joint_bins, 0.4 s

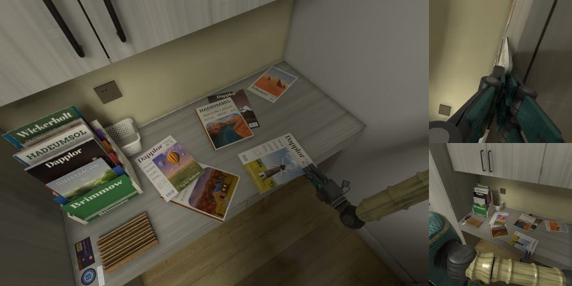R joints 71 67 39 112 115 -81 55, 583 -443 6, 100 3 0, 0 -1 -100, 3. Torso joints 724. Base. Camera 340 66 909, 52 -20 -83, -46 -89 -7

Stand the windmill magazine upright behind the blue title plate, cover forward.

157 146 119 135 114 163 99 0 128 128 128 128
